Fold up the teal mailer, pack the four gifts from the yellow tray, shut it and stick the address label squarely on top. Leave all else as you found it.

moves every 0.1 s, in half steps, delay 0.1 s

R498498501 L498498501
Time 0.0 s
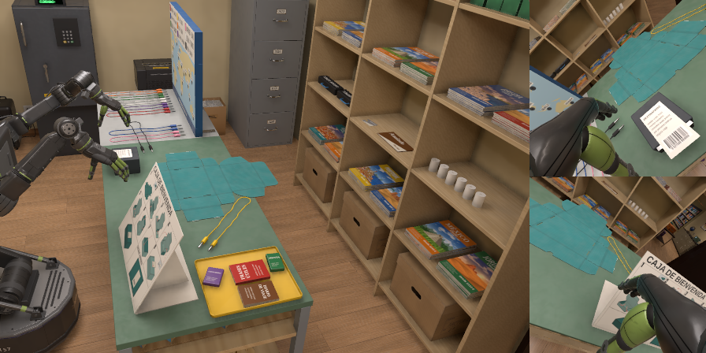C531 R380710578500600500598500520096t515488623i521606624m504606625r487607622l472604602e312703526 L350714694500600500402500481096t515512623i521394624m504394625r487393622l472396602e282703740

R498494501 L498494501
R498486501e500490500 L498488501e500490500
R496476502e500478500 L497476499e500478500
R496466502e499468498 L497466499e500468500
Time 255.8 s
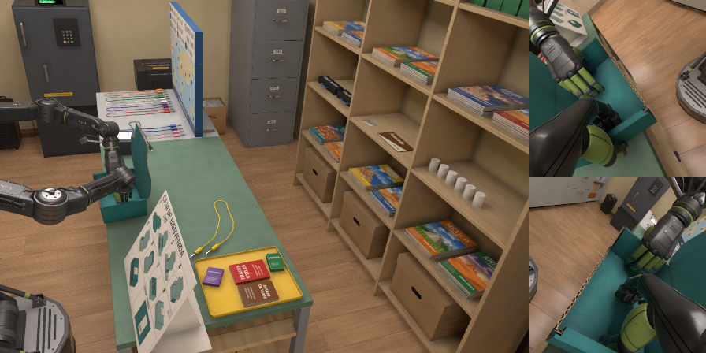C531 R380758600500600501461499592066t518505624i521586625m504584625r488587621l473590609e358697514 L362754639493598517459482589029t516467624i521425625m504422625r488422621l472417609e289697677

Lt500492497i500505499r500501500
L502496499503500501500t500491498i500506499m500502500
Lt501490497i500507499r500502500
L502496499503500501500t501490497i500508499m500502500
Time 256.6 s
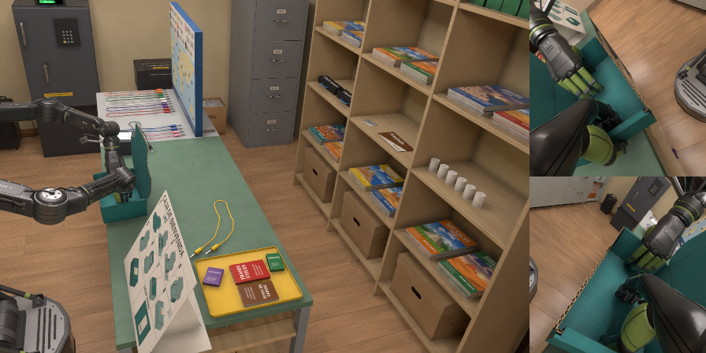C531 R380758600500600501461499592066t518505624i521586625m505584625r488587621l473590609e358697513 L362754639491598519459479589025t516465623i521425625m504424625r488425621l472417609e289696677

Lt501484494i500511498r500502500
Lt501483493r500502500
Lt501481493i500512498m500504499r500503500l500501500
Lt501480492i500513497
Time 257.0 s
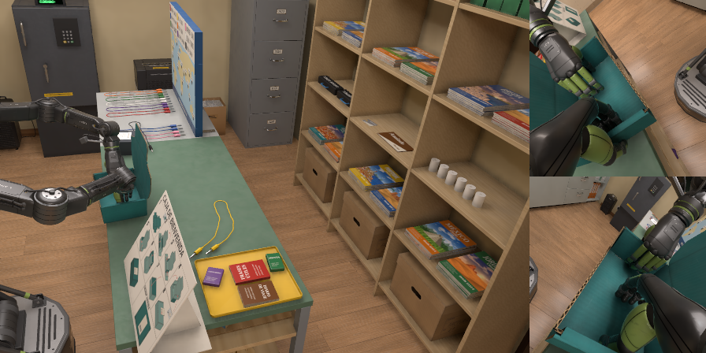C531 R380758600500600501461499592066t518505624i521586625m505584625r488587621l473590609e358697513 L362754639491598519459480589024t516465623i521426625m504425625r488426622l472417609e289696677

Lt501480492m501505499r500503499
Lt501479491i499514497r500503499l500501500
L500496496t502478491r500503499
Lt502477490i499514497m500504499
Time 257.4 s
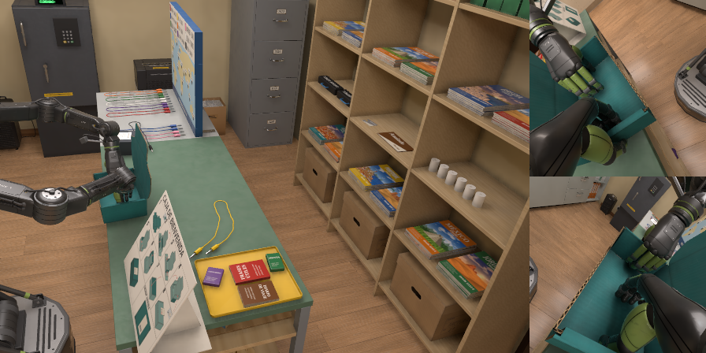C531 R380758600500600501461499592066t518504624i521586625m505584625r488587621l473590609e358697513 L362754639491598519459479589021t516464623i521428625m504427625r488428621l473418609e289696677

Lt502476489m500504499l500501500
Lt502475489i500515497m500505499r500502500
Lt503474488i500515496r500502500l500501500
Lt503474488r500502500l500501500
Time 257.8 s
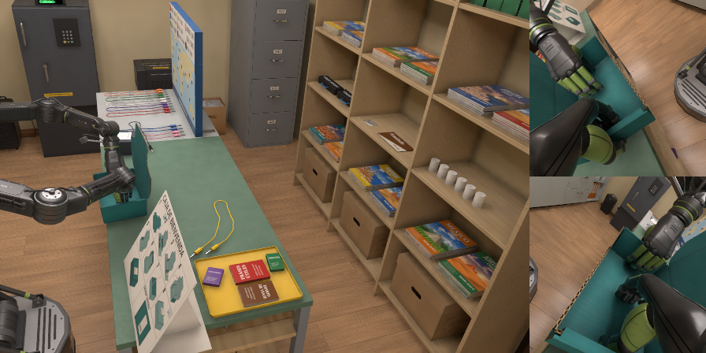C531 R380758600500600501461499592066t518504624i521586625m505584625r488587621l473590609e358697513 L362754640491598519459479589017t515462623i521430625m504429624r488430621l473419609e289696677

Lt503474488i499515496m500504499r500503500
Ll500501500
Lr500503500l500501500
Lr500503500
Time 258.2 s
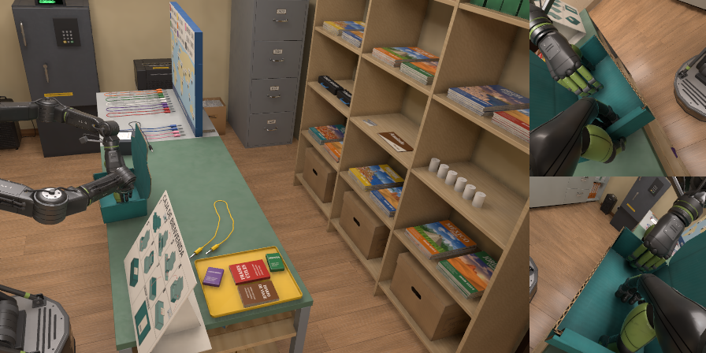C531 R380758600500600501461499592066t518504624i521586625m505584625r488587621l473590609e358697513 L362754640491598519459479589012t515460623i521433625m504432624r488432621l473420609e289696677

Lt503475488l500501500
Lr500503499l500501500
Lr500503499
Ll500501500
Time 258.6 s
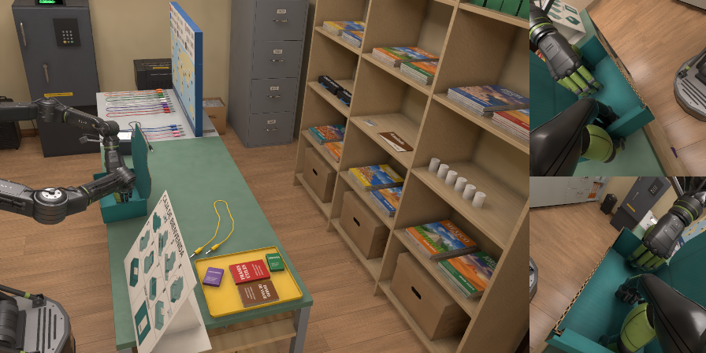C531 R380758600500600501461499592066t518504624i521586625m505584625r488587621l473590609e358697513 L362754640491598519459479589010t515459623i521434625m504433623r488434621l473421609e289696677

Ll500501500
Lm500502500
Ll500502500
L504494489500502500500t502476488i500510497
L504494491
L503494492501500502500t503474487i500512496m500503499l500502500
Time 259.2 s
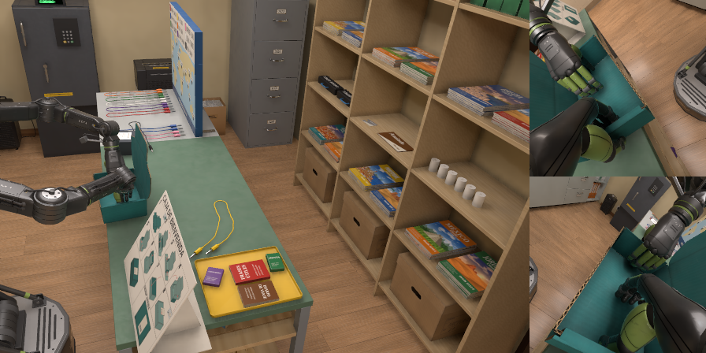C531 R380758600500600501461499592066t518504624i521586625m505584625r488587621l473590609e358698513 L362754640491598519460479589009t515459623i521435624m504434624r487435621l472423609e289696677

L503494492503500501500
Lm500503499
L502494490m500503499r500502500l500502500
L502494490t502475488i499510497
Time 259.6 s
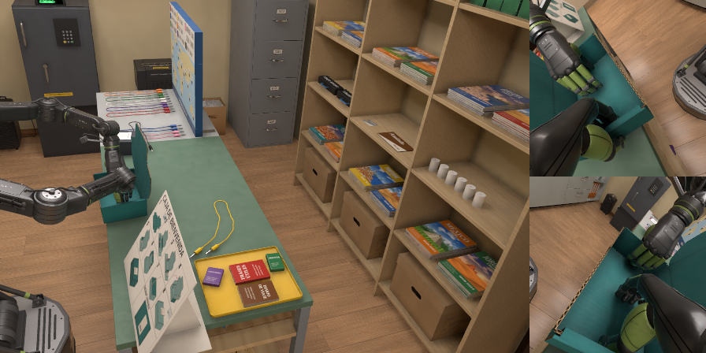C531 R380758600500600501461499592066t518504624i521586625m504584625r488587621l473590609e358697513 L362754641490597521459477588005t515457622i521437624m504436623r488436621l472425609e289696677

L502494490501500502500
L501494493r500502500l500502500
Li499511496r500503499
L501494493502502499500
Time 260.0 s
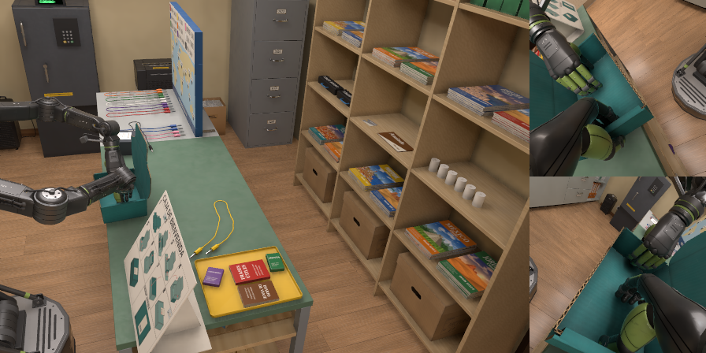C531 R380758600500600501461499592066t518504624i521586625m504584625r488587621l473590609e358697513 L361754641490597521459476588005t515456623i521436624m504435623r487436621l472427609e289696677

Ll500502500
hold
Ll500502500
Ll500502500
Lr501503499
L503496492501500502500l500502500
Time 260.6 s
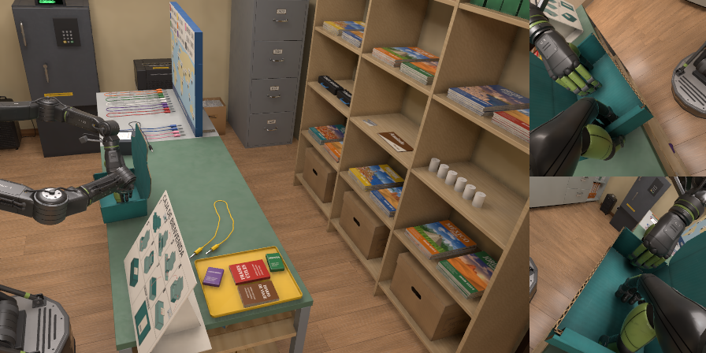C531 R380758600500600501461499592066t518504624i521586625m504584625r488587621l473590609e358697513 L361754641490597522460476588005t515456623i520436624m504435623r487436621l472431609e289695677

L503502492l500502500
L503506492
L503508492i500511497l500502500
L503512492503500501500
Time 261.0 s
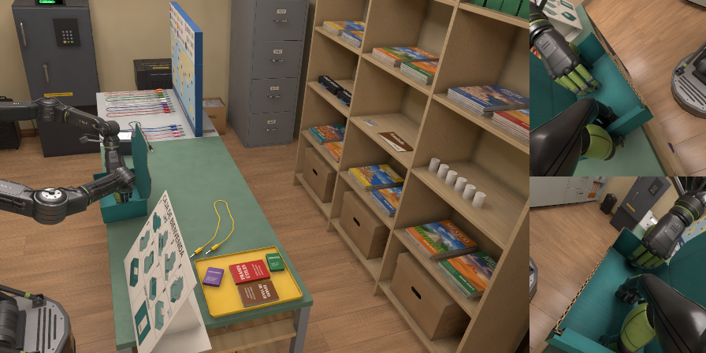C531 R380758600500600501461499592066t518504624i521586625m504584625r488587621l473590609e358697513 L361754641490597522460475588005t515456623i520437624m504436623r488437621l472433609e290695677

L502518490l500502500
Lt503476487l500502500
L501518493t504475487i499512496
hold
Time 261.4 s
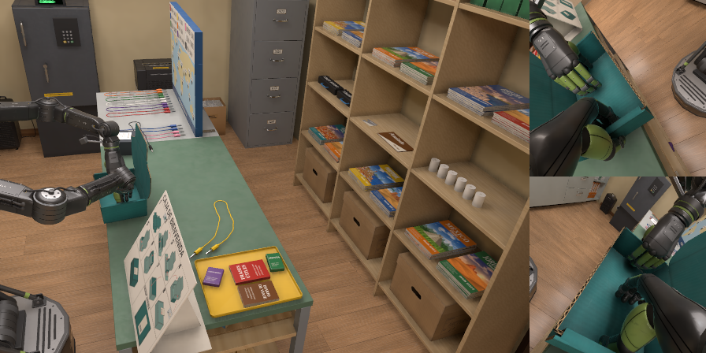C531 R380758600500600501461499592066t518504624i521586625m504584625r488587621l473590609e358698514 L362754640490597523459475588005t515458623i521438624m504437623r488437620l472435609e290696677

Li500511496r500501500
Ll500499500
L500516496
L497516499
L496516504t503474486i499510497
L495516507r500502500l500501500
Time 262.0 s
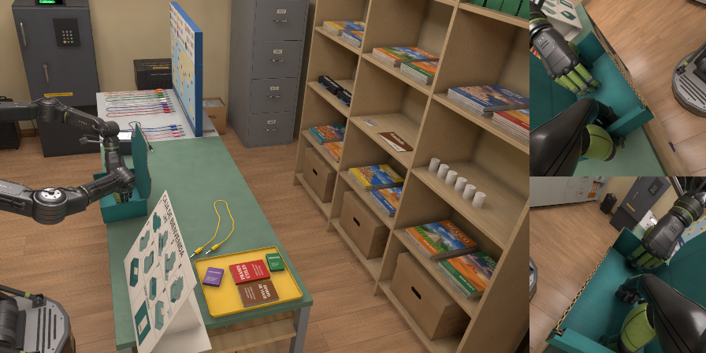C531 R380758600500600501461499592066t518504624i521586625m504584625r488587621l473590609e358698513 L362755640490597523459475588005t516457623i522438624m504437623r488437621l472434609e290696677

L495518507t503475487i499512496
L495522507504500504500
L495526507
L495530507
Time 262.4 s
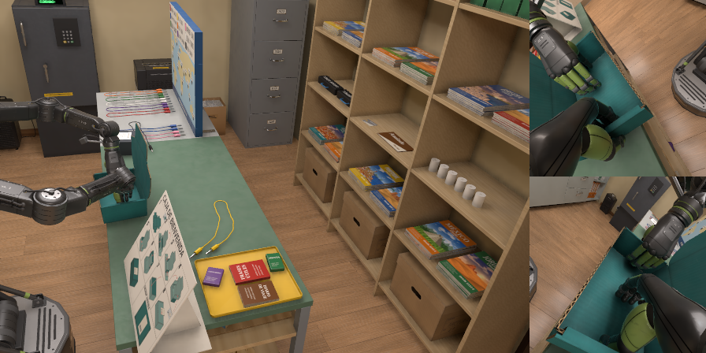C531 R380758600500600501461499592066t518505624i521587625m504585625r488587621l473590609e358698513 L362755641490597524460475588005t515456622i521437624m504436623r488437621l472435609e290696677

L493530508
L493530508
hold
hold
R498518496 L495522507499502498500t503477488i499511497l500499500
